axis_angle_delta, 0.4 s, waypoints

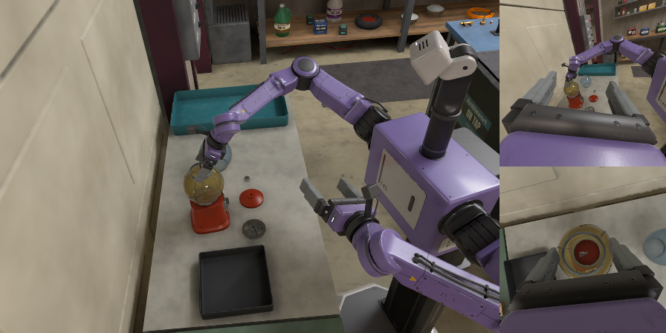R 627 -400 268, 51 -14 -85, -27 -96 0, 94. L 412 78 559, 7 -99 -7, -92 -4 -38, 94. Base. Camera 735 632 1222, -19 -70 -69, -95 32 -6

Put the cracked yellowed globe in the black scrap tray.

right position: 0.0 0.0 0.5; gripper: 7.5
left position: 0.0 0.0 0.0
base: 0.0 0.0 0.0
